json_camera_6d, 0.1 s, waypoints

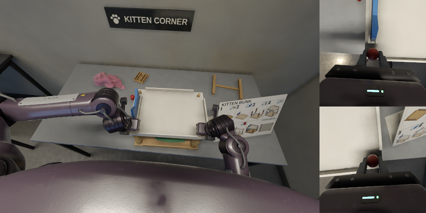R 221 128 657, 3 28 96, 99 9 -6, 32. L -137 91 635, 3 20 98, 100 8 -5, 33. Base. Camera 879, 0 -52 -85
{"right": {"position": [0.221, 0.128, 0.657], "rotation": [0.097, -0.955, 0.281, 0.995, 0.085, -0.056], "gripper": 0.032}, "left": {"position": [-0.137, 0.091, 0.635], "rotation": [0.093, -0.976, 0.198, 0.995, 0.085, -0.052], "gripper": 0.033}, "base": [0.000, 0.000, 0.000]}

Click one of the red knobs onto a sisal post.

{"right": {"position": [0.222, 0.135, 0.669], "rotation": [0.097, -0.955, 0.280, 0.995, 0.085, -0.056], "gripper": 0.000}, "left": {"position": [-0.137, 0.091, 0.636], "rotation": [0.093, -0.976, 0.196, 0.995, 0.085, -0.050], "gripper": 0.000}, "base": [0.001, 0.000, 0.000]}
